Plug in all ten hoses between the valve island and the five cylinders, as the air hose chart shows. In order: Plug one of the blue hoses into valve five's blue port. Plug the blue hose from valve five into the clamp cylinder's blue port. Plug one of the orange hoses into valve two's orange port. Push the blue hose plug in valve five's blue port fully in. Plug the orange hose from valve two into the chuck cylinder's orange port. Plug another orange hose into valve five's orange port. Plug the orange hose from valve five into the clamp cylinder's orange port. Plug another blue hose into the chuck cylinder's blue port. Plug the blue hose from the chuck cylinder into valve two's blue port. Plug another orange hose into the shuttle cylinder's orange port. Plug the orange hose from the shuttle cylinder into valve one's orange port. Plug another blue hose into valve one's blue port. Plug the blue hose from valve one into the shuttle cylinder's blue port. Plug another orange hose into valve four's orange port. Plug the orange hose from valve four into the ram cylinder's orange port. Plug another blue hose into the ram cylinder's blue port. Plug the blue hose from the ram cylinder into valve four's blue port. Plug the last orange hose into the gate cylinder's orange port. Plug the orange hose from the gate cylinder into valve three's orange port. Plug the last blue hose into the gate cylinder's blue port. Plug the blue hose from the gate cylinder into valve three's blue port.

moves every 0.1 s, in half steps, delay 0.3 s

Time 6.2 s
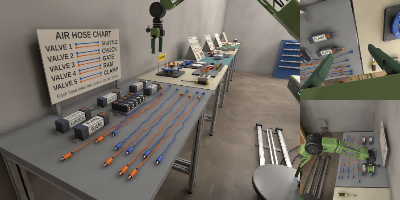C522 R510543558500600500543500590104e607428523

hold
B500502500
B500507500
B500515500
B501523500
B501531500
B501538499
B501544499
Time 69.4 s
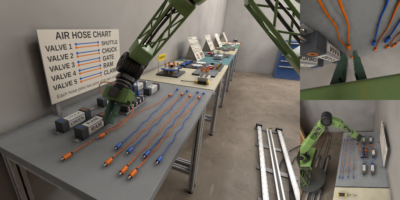C522 R459588392466574442586500449017e558460402

R484510482476518518500
R486516488480514514500
R490520490488508510500
R494520494
R500518496498502502500
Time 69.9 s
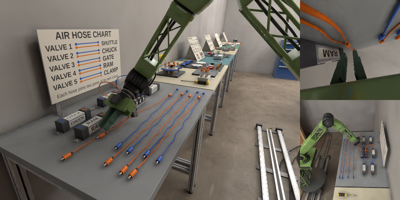C522 R454591386446553434577499436017e553465405

R504512496
R508506494
R510500492
R510500490
R508502492
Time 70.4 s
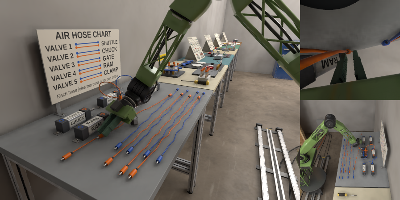C522 R454595385443550434576500435017e551468405

R504506496
R500508500
hold
R500502500
R500500500500500500483
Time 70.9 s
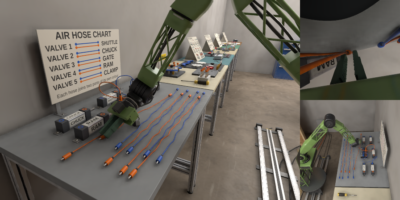C522 R456596384444550434576500435017e551467404

hold
hold
hold
hold
hold
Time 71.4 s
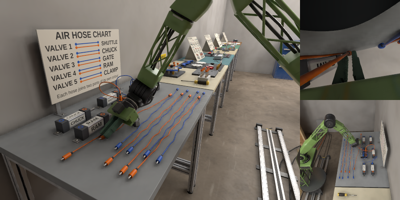C522 R456596384444550434576500435012e551467404

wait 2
R502480500504498496500
R502456498508496494500
R504430494516490488500
R502416492522486482500
R504408490526484478500
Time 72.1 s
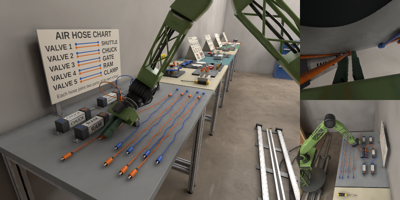C522 R456595384444551434576500435011e552466404

R504408488528482480500
R502410484530482480500
R502408482530484482500
R502410480530484482500
R500412478530484482500
